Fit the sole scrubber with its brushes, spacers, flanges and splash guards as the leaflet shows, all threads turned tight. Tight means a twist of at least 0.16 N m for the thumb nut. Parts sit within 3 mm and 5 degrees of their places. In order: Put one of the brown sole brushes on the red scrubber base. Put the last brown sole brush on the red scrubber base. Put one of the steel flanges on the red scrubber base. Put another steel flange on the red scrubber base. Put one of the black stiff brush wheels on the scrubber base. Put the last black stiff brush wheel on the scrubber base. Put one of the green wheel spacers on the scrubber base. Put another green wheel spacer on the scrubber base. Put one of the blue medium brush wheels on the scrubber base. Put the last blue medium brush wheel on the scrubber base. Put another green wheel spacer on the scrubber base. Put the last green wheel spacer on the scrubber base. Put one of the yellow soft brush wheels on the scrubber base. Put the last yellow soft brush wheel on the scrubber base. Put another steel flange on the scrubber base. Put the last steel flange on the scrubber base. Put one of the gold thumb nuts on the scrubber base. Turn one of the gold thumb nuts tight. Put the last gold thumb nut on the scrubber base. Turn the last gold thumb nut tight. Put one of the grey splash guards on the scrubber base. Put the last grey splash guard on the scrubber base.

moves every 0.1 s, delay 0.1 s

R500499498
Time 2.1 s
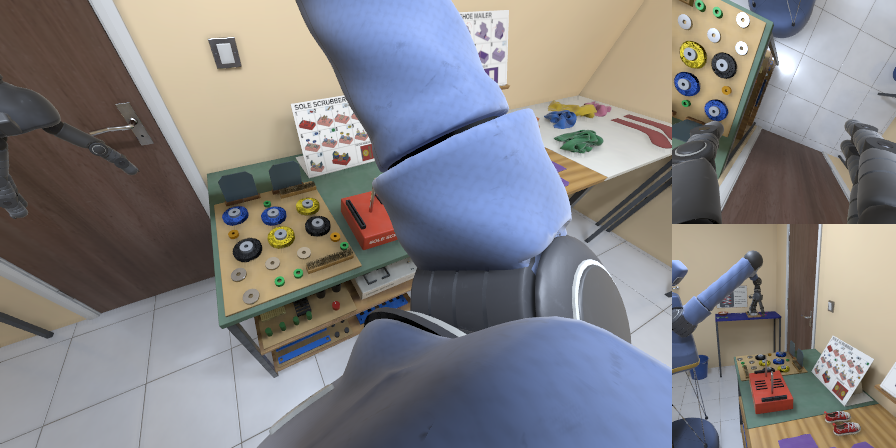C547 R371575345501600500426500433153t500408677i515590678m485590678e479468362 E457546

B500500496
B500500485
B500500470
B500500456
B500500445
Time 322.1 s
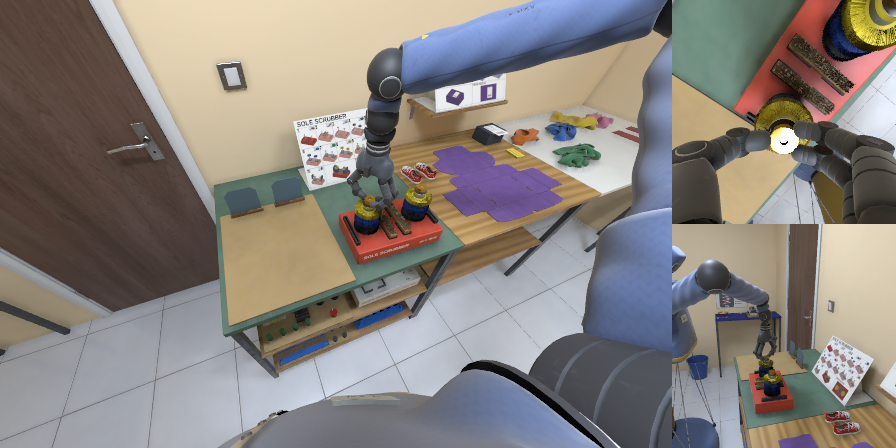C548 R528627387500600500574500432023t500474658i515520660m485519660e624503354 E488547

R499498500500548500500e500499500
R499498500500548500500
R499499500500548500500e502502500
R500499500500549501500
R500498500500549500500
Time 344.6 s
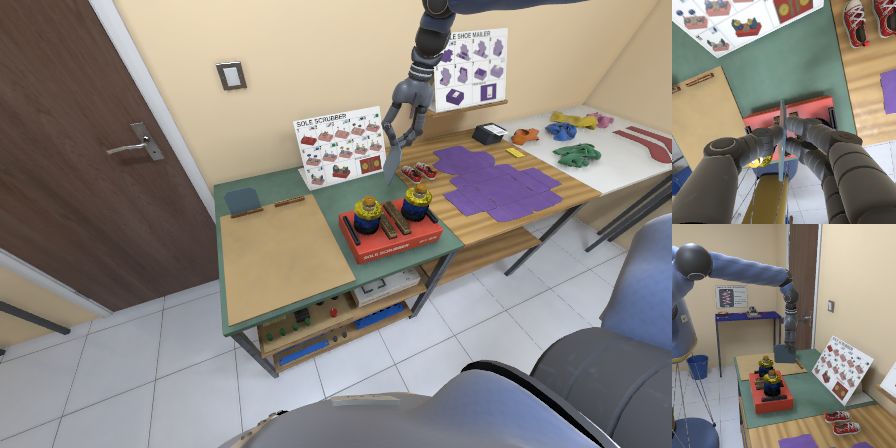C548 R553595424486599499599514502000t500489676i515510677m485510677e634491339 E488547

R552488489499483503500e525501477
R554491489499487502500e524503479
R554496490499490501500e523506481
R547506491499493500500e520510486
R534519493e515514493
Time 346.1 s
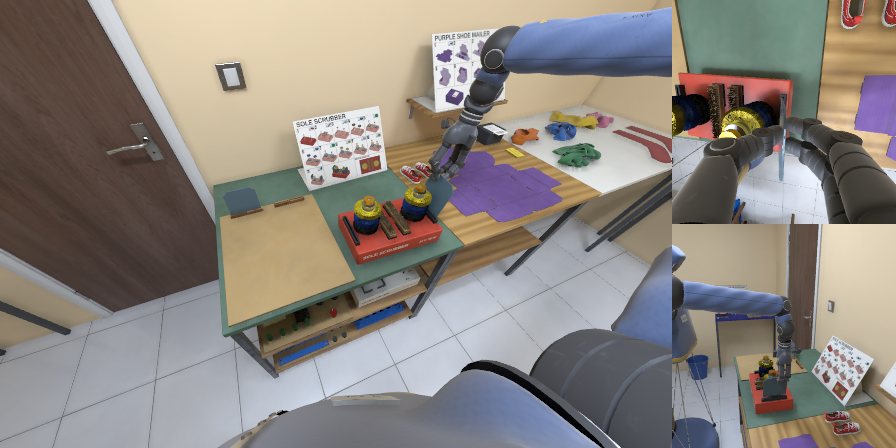C548 R591622416482598492593520532000t500489676i515510677m485510677e658514328 E488547

hold
R499499499
R498501498
R498502498499500500500
R498502499
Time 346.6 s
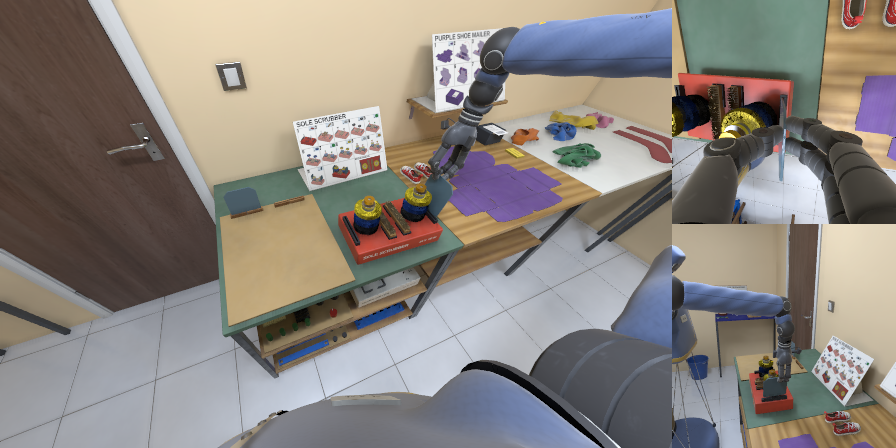C548 R590623416482598492593520532000t500489676i515510677m485510677e658514328 E488547

R499501499
R499501498
R499501498
hold
R499500499
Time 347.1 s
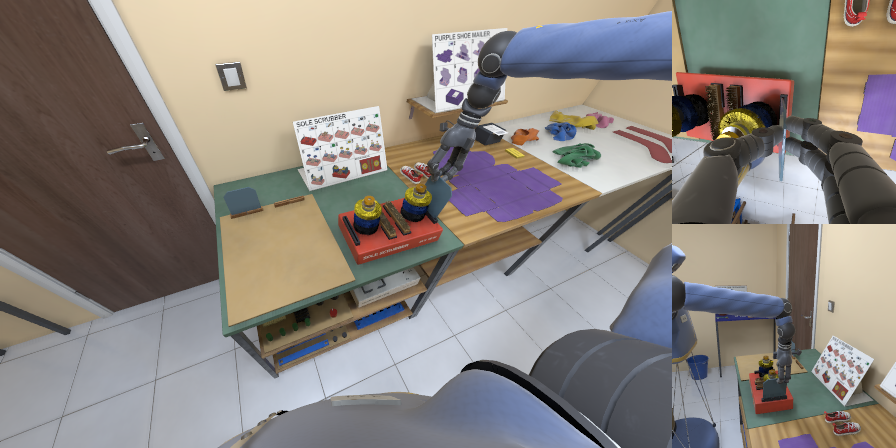C548 R590625416482598492593520531000t500489676i515510677m485510677e658514329 E488547

R499501499
R499501499
R499498499
hold
hold
hold
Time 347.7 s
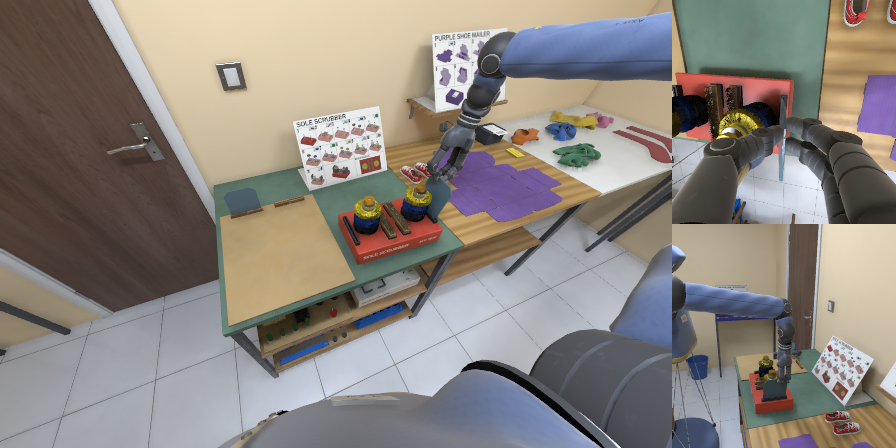C548 R590625416482598492593520531000t500489676i515510677m485510677e658515329 E488547

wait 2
R500498498501500497500
R499498499502500495500
R499498499503500493500
R498498498503500493500
R493499496503500492500
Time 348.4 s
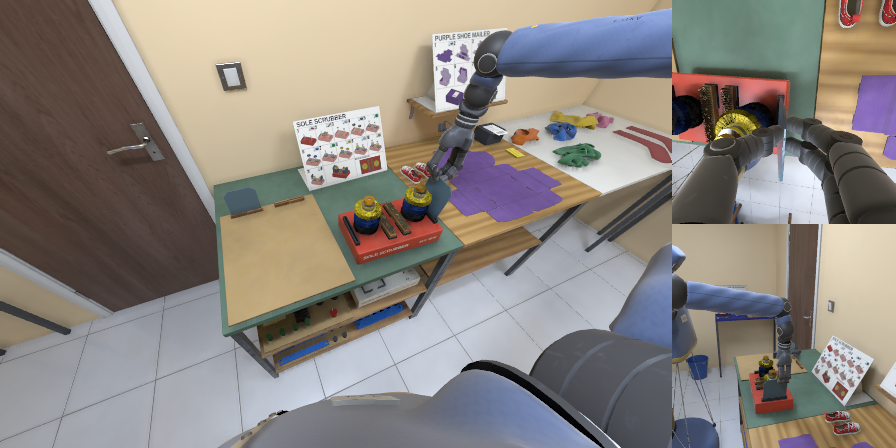C548 R590625416488599494594514532000t500489676i515510677m485510677e656513330 E488547

R487500495503499491500
R482501493503498490500
R480501492504498490500
R486500494503499493500
hold
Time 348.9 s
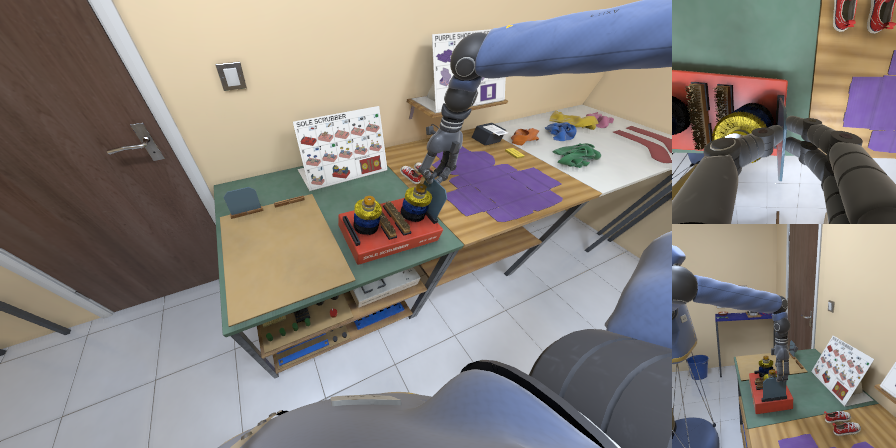C548 R585626414504600500594497534000t500489676i515510677m485510677e650508335 E488547

hold
hold
R499500498t500514493i500489495m500489495
R499501498t500510496i500492497m500492497
R499501498t500507497i500494498m500494498
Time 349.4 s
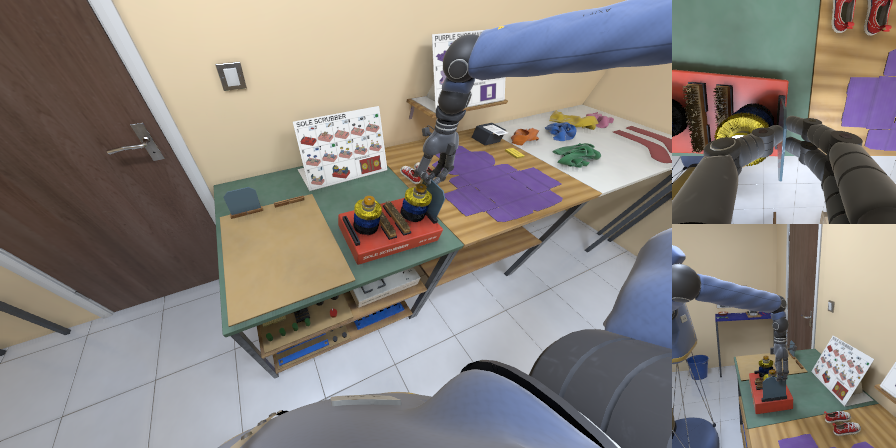C548 R583626414506600501594494534000t500489676i515510677m485510677e648507336 E488547

R499501499t500506498i500496498m500496498
R499501499t500504498m500497498
R499501499i500497499m500497499
Rt500503499i500498499m500498499
Rt500502499
